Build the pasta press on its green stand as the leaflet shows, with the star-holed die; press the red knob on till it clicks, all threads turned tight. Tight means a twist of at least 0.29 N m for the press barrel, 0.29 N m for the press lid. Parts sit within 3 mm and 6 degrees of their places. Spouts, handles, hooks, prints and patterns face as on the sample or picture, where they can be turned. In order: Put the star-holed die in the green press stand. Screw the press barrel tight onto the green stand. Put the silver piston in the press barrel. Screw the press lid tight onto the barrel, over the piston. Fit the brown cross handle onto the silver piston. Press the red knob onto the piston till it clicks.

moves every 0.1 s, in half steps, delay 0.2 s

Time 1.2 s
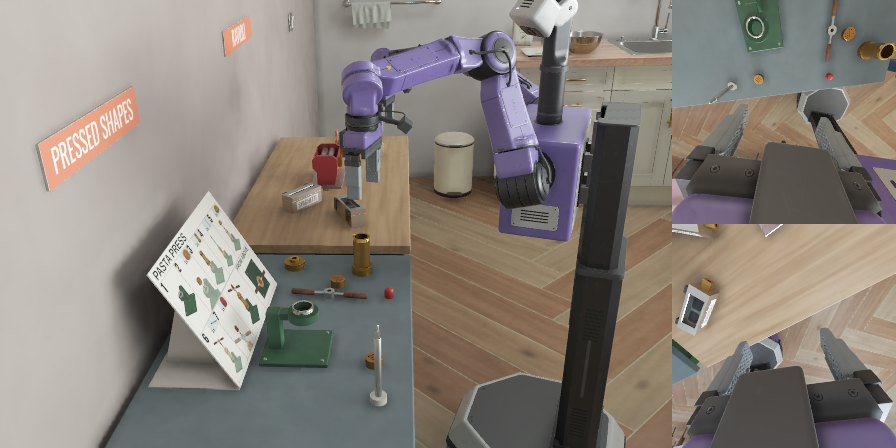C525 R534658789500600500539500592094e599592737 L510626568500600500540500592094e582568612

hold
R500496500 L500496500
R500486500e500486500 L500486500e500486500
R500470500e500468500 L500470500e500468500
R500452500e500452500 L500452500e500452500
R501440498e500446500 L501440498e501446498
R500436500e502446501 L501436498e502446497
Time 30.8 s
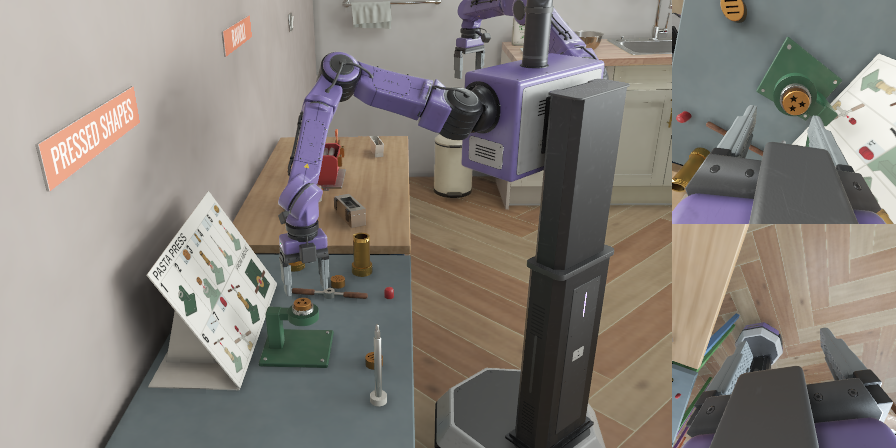C525 R612626830500600500580500560094e641560752 L479680565499600499407499463072e500576634

L546502619500458500500e542468591
L548502620501458498500e549468588
L547502622501458498500e555466583
L547500622501458498500e562466578
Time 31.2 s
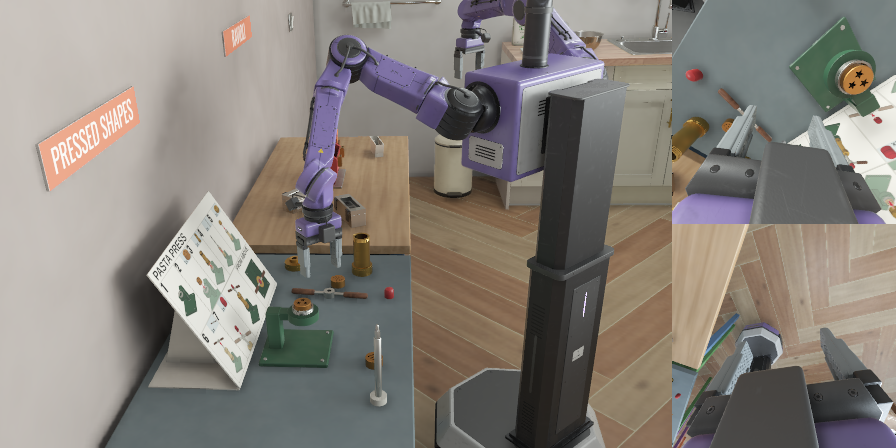C525 R612626830500600500580500560094e641560752 L487680586499600499420499440072e507570650

L545502620500458500500e567468574
L546502619502458501500e572468568
L546502619503460500500e578470563
L546500619503460500500e583470556
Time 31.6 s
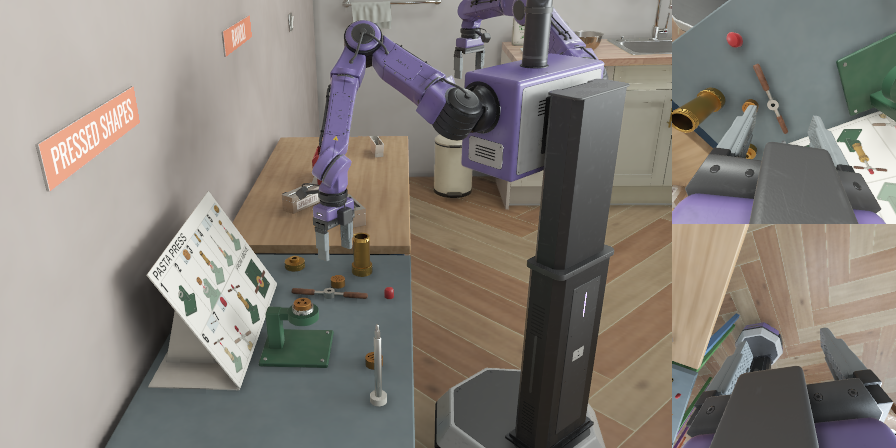C525 R612626830500600500580500560094e641560752 L495680608500600499438499421072e519564664

L546500619501458498500e589472551
L545502618501458498500e590474544
L540508607501458498500e573478526
L535514591501460498500e544476505
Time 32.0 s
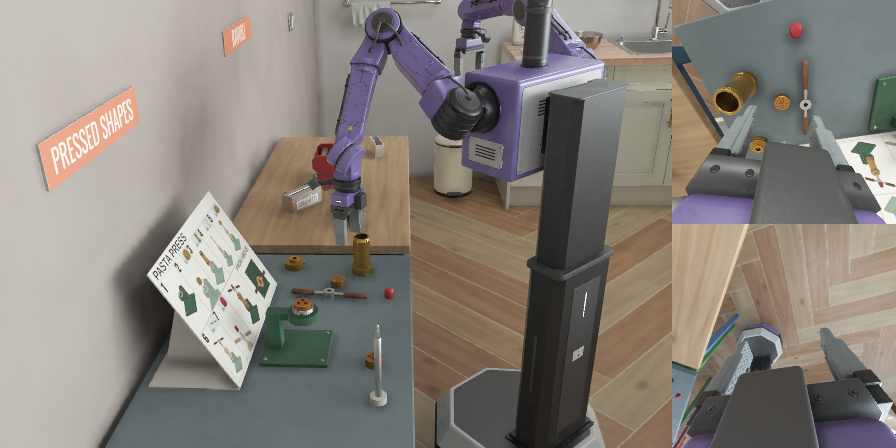C525 R612626830500600500580500560094e641560752 L504681632500600499464499407072e535559673

L522520561503466500500e513482492
L511522536503474500500e493494492
L502516514503484500500
hold
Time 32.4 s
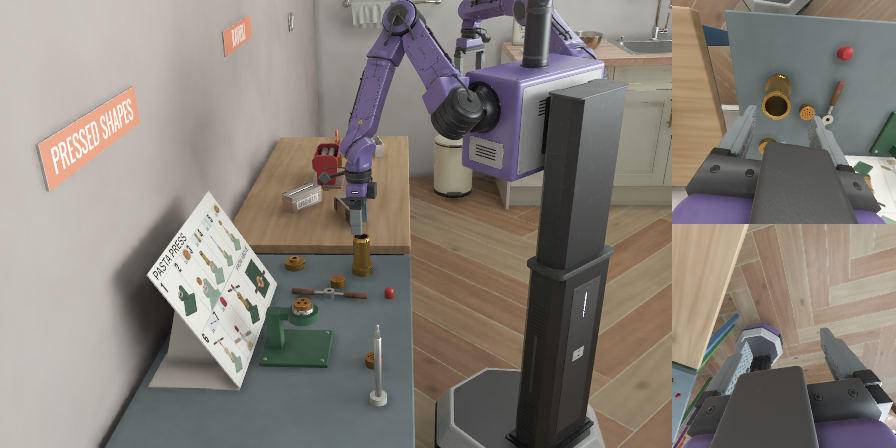C525 R612626830500600500580500560094e641561752 L509684644500600500485500401072e540557674

L502500501500498500500
hold
hold
L500510500
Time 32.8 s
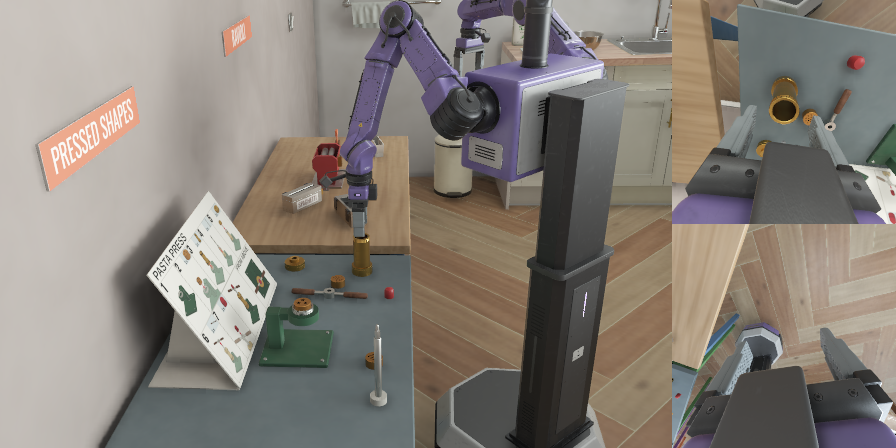C525 R612626830500600500580500560094e641560752 L510685645500600500488500401072e540557674

L498522499
L501536498
L501544498
L500548500
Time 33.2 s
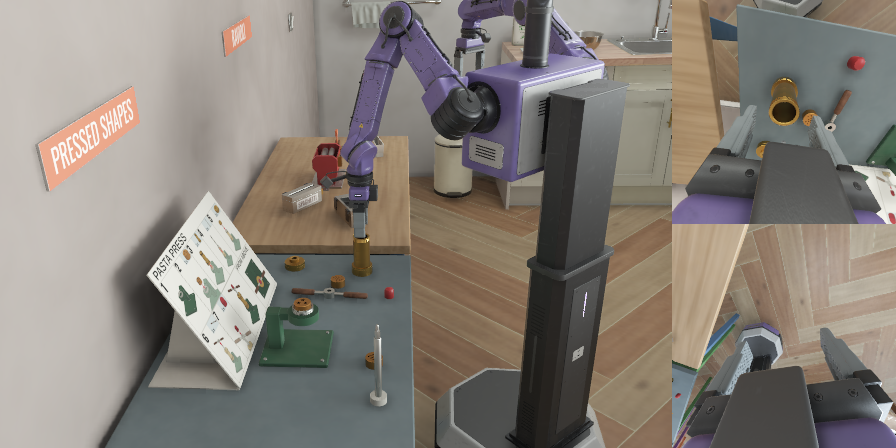C525 R612626830500600500580500560094e641560752 L510687645500600500488500401072e536559674

L500548500e467542511
L500540500e476538512
L500532500e483532513
L500518500
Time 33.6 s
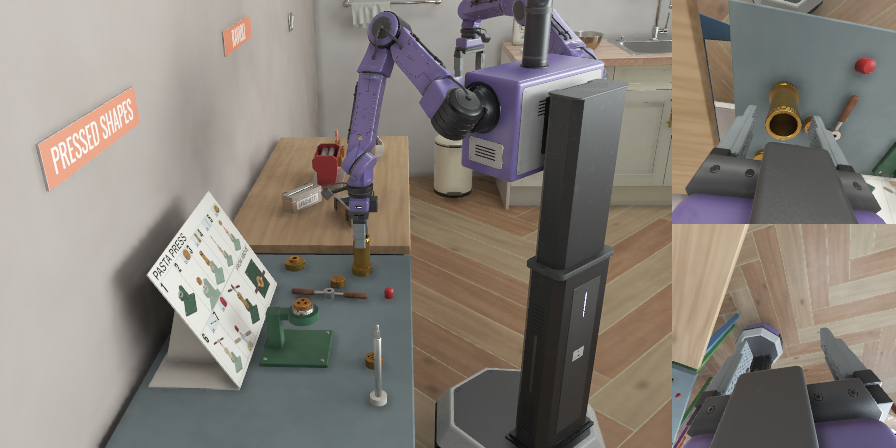C525 R612626830500600500580500560094e641561752 L510696645500600500488500401072e530566675

hold
hold
L500498500500500500460
L500498500500500500460
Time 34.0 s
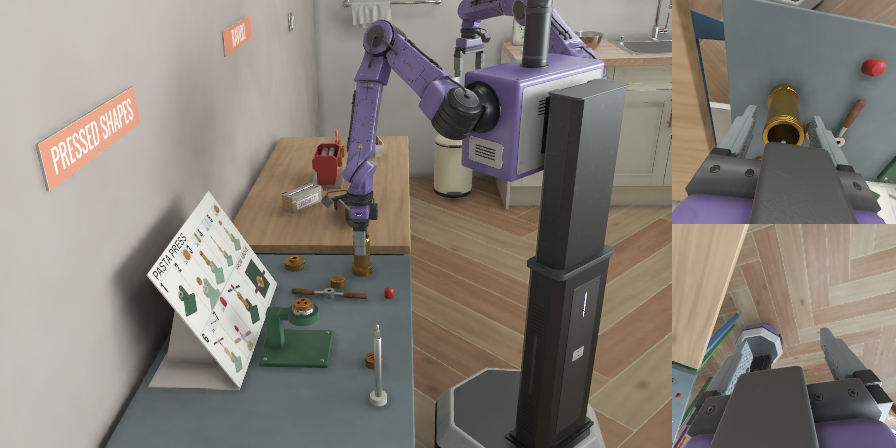C525 R612626830500600500580500560094e641560752 L510699645500600500488500401072e529568676

L500500500500500500460
L500500500500500500490
L500498500500500500490
L501482498500498500490
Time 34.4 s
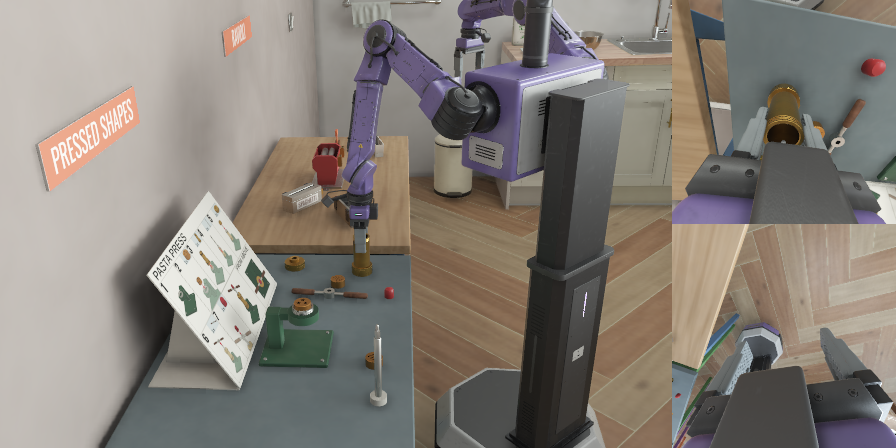C525 R612626830500600500580500560094e641560752 L510698645500600500488500401044e529568676

L499464494500494500500
L493444480500490500500e518450476
L484434458500488500500e516452472
L472434427500486500500e501464466
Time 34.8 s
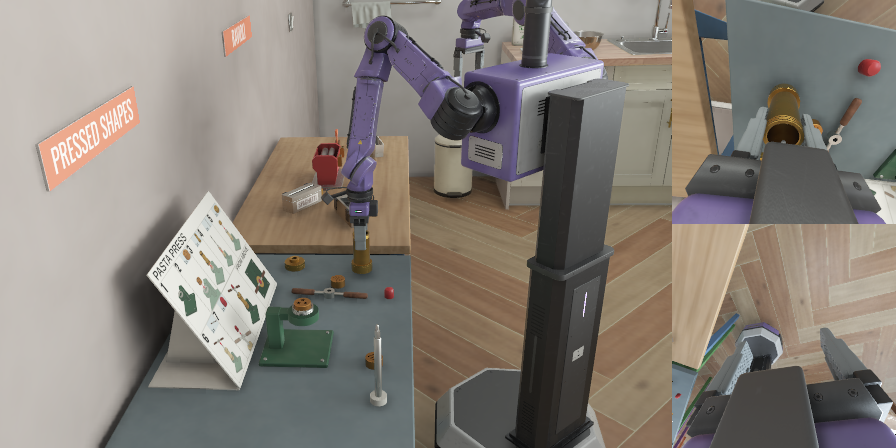C525 R612626830500600500580500560094e641560752 L509694644500600500491500400045e531563674

L463442405500486500500e483476460
L458450389500486500500e466488458
L454452384499486502500e462496457
L455452382499486502500e459500457
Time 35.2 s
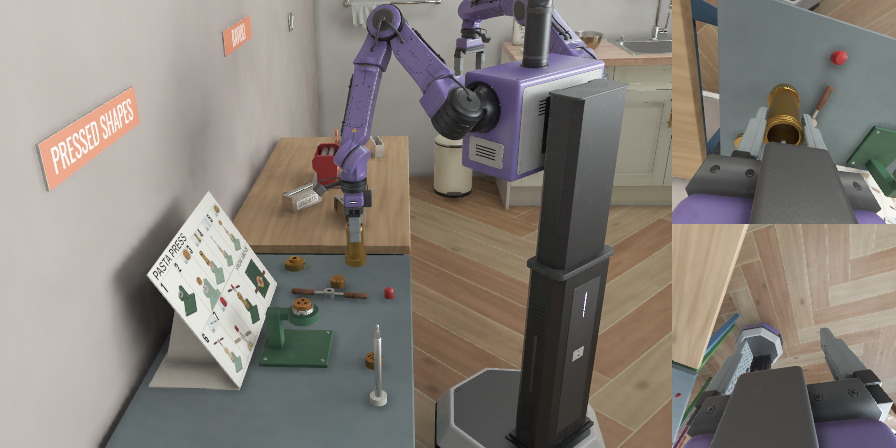C525 R612626830500600500580500560094e641560752 L503683629501600501499501400045e528558667

L455450382499486502500e459504455
L457450384499486502500e458506452
L454450384497486500500e458508449
L454452384497486500500e457510444
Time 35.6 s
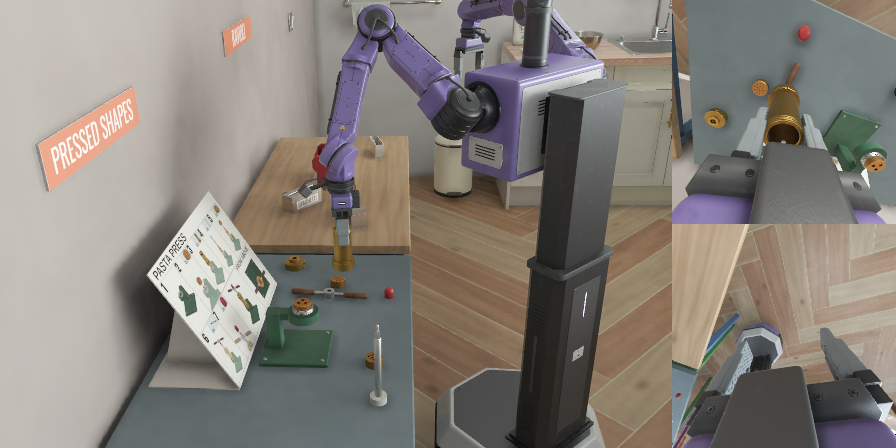C525 R612626830500600500580500560094e641560752 L495674608500600501508501400045e521558658

L454452384497486500500e458512439
L455454382499486502500e459514435
L455456382500486500500e461516429
L454464381499486502500e459522420
